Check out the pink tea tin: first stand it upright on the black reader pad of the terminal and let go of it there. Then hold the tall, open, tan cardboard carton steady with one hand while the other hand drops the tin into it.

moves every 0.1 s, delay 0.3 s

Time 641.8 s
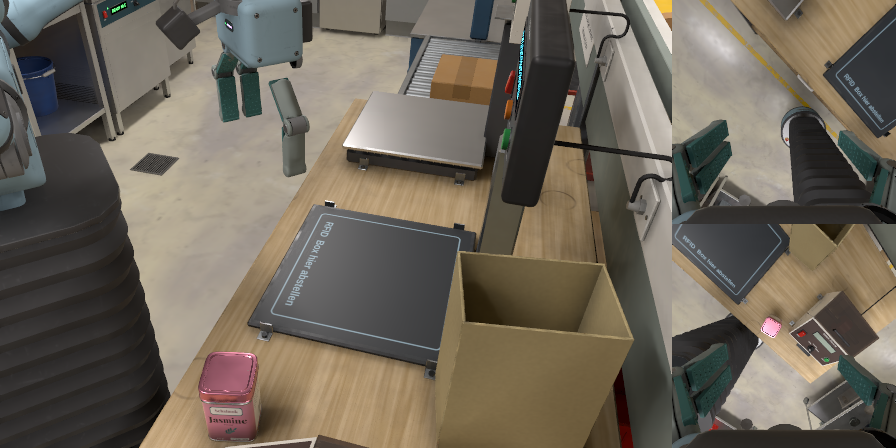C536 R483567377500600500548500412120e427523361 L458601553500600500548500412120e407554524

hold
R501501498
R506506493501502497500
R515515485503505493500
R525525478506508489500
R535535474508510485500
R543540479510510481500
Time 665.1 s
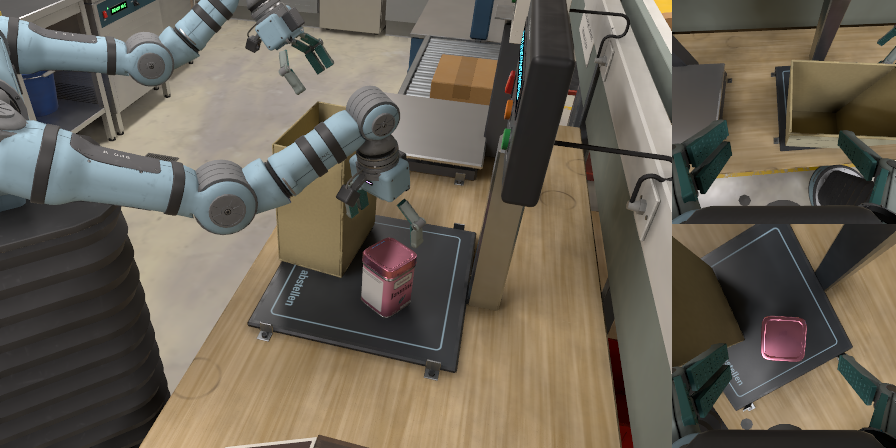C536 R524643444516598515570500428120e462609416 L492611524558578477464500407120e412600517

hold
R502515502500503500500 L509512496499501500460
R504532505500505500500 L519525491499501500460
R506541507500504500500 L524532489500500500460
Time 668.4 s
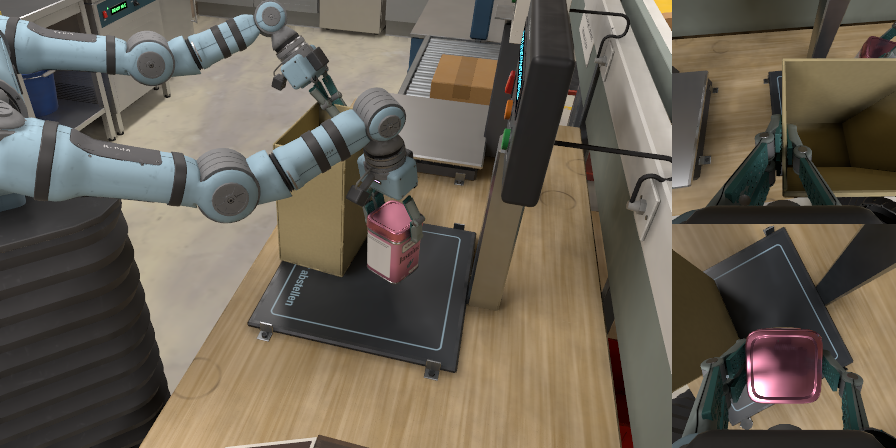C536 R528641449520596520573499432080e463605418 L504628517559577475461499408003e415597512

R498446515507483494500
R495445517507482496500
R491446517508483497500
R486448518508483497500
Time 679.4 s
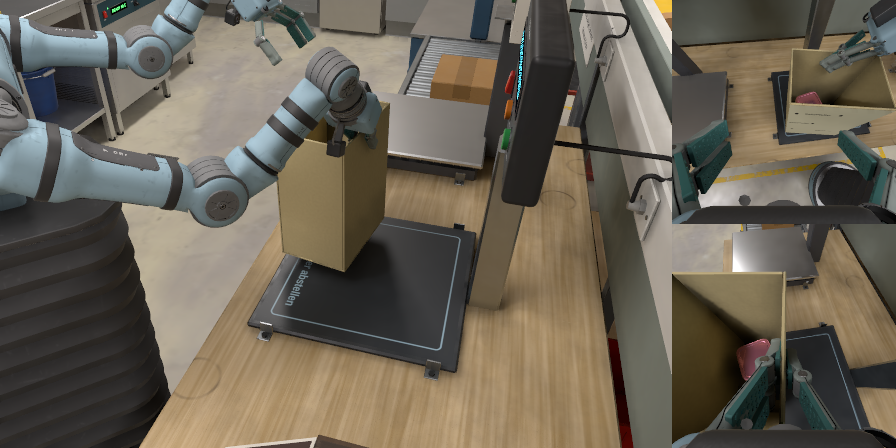C536 R517622478530577557589500454003e457614423 L481598527559576474461498408120e410597523

R511500442499516501500
R510502444500516500500
R510504443500517500500
R512504443499516501500
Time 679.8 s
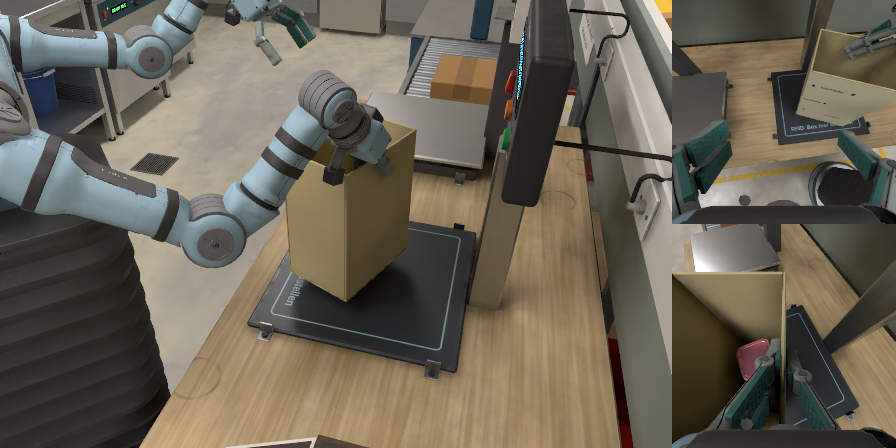C536 R522622455541576549577500436003e459619407 L481598527559576474461499408120e410597523

R514503444499515501500
R516502444499515500500
R518501444499516500500
R520500446499516500500
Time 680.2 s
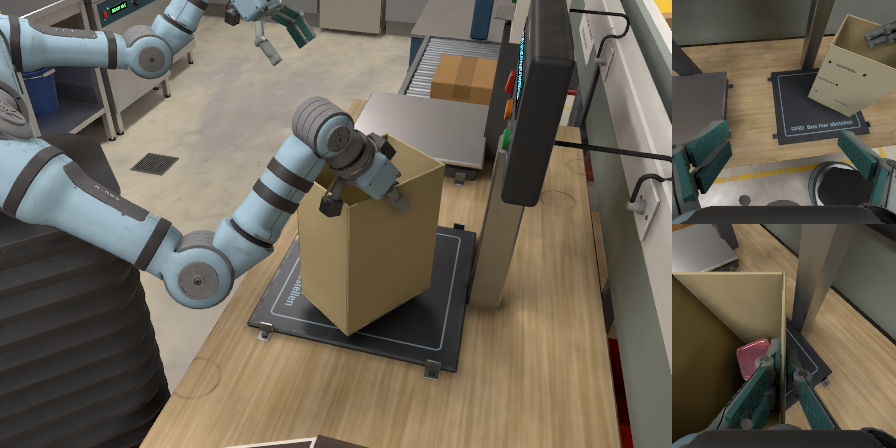C536 R527624432551577539560501420003e458620389 L481598527559576474461498408120e410597523

R521499447500517500500
R522497448500518500500
R522496448500518500500
R521496446499518500500
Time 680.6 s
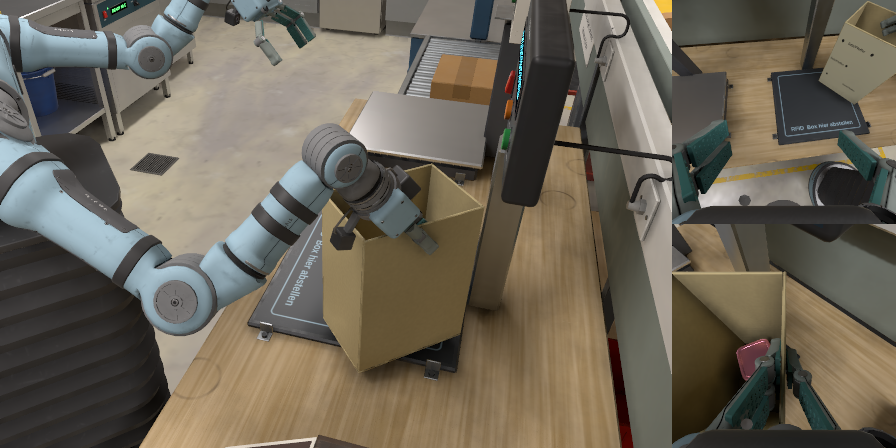C536 R535625409558577527541501409003e456616374 L481598527559576474461499408120e410597523

R518496447499518500500
R516495448500517500500
R515496450500516499500
R512499454500514499500
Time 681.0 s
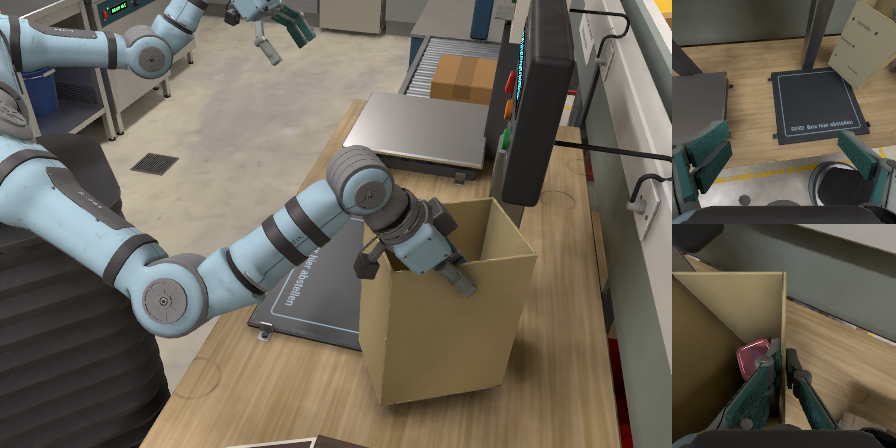C536 R545625387563577512518500402003e457610369 L481598527559576474461499408120e410597523

R509503463500512500500
R505511477500508500500
R501517492
R499517500
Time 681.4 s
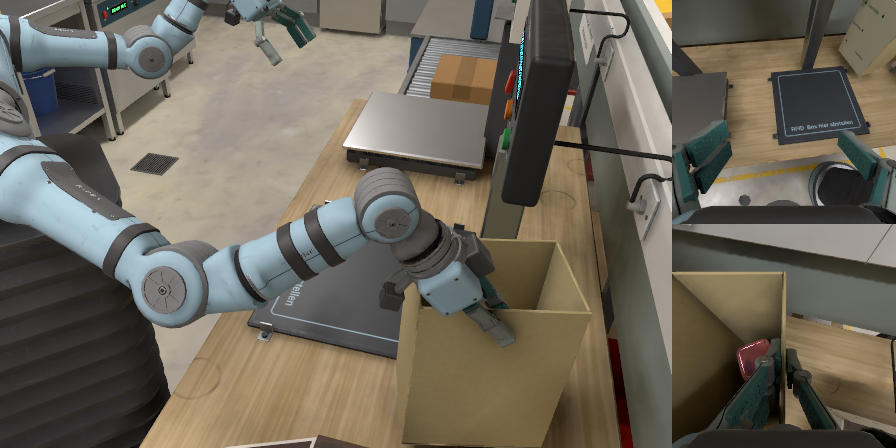C536 R551625366564577497496500400003e459604367 L481598527559576474461499408120e410597523

R498512502
R498506502
R498501501
hold
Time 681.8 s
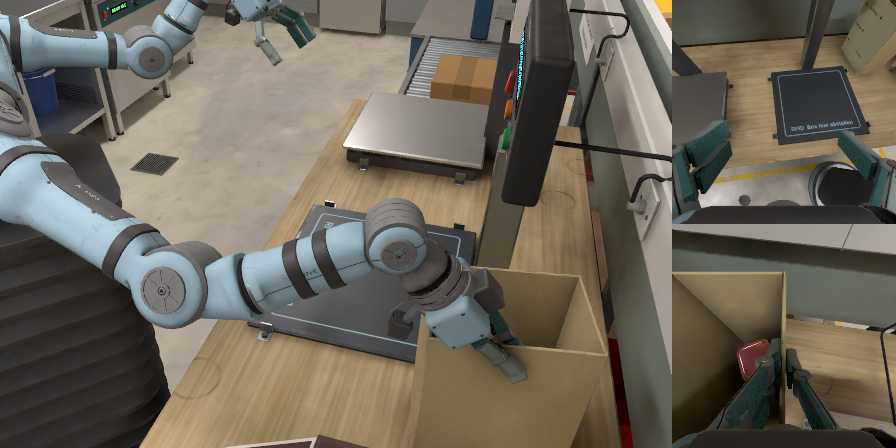C536 R553631360564577492488500401003e459605367 L481598527559577474461499408120e410597523

hold
R500500500500500500540
R498498500500500500540
R492489501500500500540
